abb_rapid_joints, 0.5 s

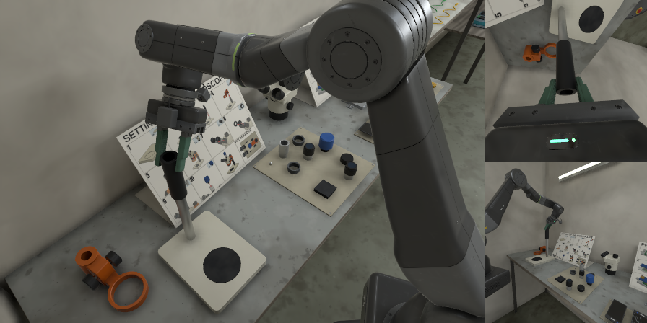R joints 18 42 55 34 93 74, 620 -106 1092, 2 57 -82, -100 4 0, 37. Torso joints 472. Base. Camera 312 274 1564, 25 -65 -72, -94 -33 -3
MoveAbsJ [17.7,42.1,54.9,33.6,92.9,73.5], vmax, fine, tool0;
g_MoveTo 37.4;
Set_torso [472.4];
Set_base [0.0,0.0,0.0];

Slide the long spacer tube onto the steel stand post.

MoveAbsJ [17.7,43.2,56.5,33.5,90.7,72.1], vmax, fine, tool0;
g_MoveTo 1.5;
Set_base [-0.1,0.0,0.0];
